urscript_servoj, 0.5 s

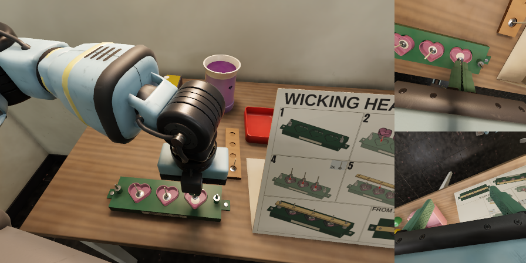R joints 56 119 5 123 130 -100 31, 302 -407 310, 0 0 -100, 0 100 0, 110. L joints 126 28 -95 124 -89 85 106, 382 75 75, 1 0 -100, 18 -98 0, 1. Torso joints 344. Base. Head 16 48. Camera 211 22 452, 64 18 -74, 27 -96 0
servoj([0.9852, 2.0735, 0.0865, 2.1437, 2.2671, -1.7441, 0.5451]) # right
rq_move(0) # right
servoj([2.2008, 0.4939, -1.6589, 2.1712, -1.5525, 1.4888, 1.8505]) # left
rq_move(252) # left
set_torso([0.344])
set_base([0.000, 0.000, 0.0000])
set_head([0.2769, 0.8375])

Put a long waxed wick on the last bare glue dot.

servoj([2.1665, 0.4914, -1.6857, 2.1690, -1.6015, 1.4699, 1.8536]) # left
rq_move(255) # left
